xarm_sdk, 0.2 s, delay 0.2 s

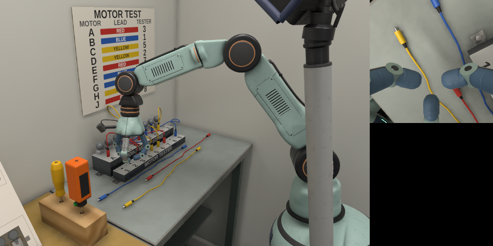R 478 228 115, -8 16 -98, 45 -87 -18, 24, tips 0 -20 132, 18 10 132, -17 10 133. Base. Camera -106 853 587, 48 -79 -37, -85 -53 3
arm.set_servo_cartesian([478.1, 227.7, 115.0, -169.6, -0.1, 27.3])
arm.set_gripper_position(146)
arm.move_thumb(0.0, -20.2, 132.5)
arm.move_index(17.8, 10.2, 132.3)
arm.move_middle(-17.1, 9.9, 132.8)
base.move(0.0, 0.0, 0.0)

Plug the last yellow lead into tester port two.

arm.set_servo_cartesian([447.1, 257.9, 91.7, -164.6, -0.4, 10.8])
arm.set_gripper_position(144)
arm.move_thumb(0.0, -20.4, 132.9)
arm.move_index(17.7, 10.0, 132.2)
arm.move_middle(-17.9, 10.5, 132.1)
